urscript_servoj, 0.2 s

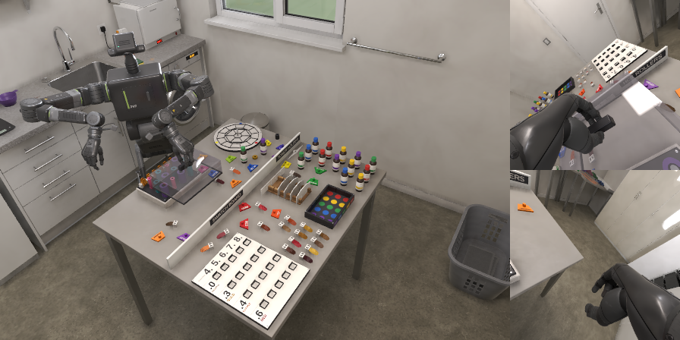R joints 111 54 -109 130 -119 89 -75, 418 -234 157, 1 0 -100, 88 -48 0, 12, tips 15 27 124, 15 66 125, 6 43 74, -10 40 66, -21 39 60. L joints 108 21 -104 70 70 -87 89, 628 167 224, 0 0 -100, -77 -64 0, 13, tips 15 -32 124, 25 -59 126, 7 -60 125, -10 -42 56, -22 -42 51. Torso joints 336. Base. Camera 2068 181 1313, -76 16 -63, 25 97 -6
servoj([1.9321, 0.9482, -1.9060, 2.2716, -2.0852, 1.5570, -1.3033]) # right
rq_move(223) # right
set_thumb([0.015, 0.027, 0.124]) # right
set_index([0.015, 0.066, 0.125]) # right
set_middle([0.006, 0.043, 0.074]) # right
set_ring([-0.010, 0.040, 0.066]) # right
set_little([-0.021, 0.039, 0.060]) # right
servoj([1.8773, 0.3626, -1.8066, 1.2250, 1.2188, -1.5205, 1.5466]) # left
rq_move(221) # left
set_thumb([0.015, -0.032, 0.124]) # left
set_index([0.025, -0.059, 0.126]) # left
set_middle([0.007, -0.060, 0.125]) # left
set_ring([-0.010, -0.042, 0.056]) # left
set_little([-0.022, -0.042, 0.051]) # left
set_torso([0.336])
set_base([0.000, 0.000, 0.0000])

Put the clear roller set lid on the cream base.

servoj([1.9280, 0.9475, -1.9088, 2.2709, -2.0902, 1.5545, -1.3014]) # right
rq_move(222) # right
set_thumb([0.015, 0.028, 0.124]) # right
set_index([0.015, 0.065, 0.125]) # right
set_middle([0.006, 0.044, 0.074]) # right
set_ring([-0.010, 0.040, 0.065]) # right
set_little([-0.022, 0.039, 0.059]) # right
servoj([1.9230, 0.3715, -1.8011, 1.4021, 1.2545, -1.6043, 1.6850]) # left
rq_move(254) # left
set_thumb([0.018, -0.052, 0.117]) # left
set_index([0.022, -0.048, 0.122]) # left
set_middle([0.006, -0.051, 0.121]) # left
set_ring([-0.011, -0.042, 0.056]) # left
set_little([-0.021, -0.041, 0.052]) # left
set_torso([0.337])
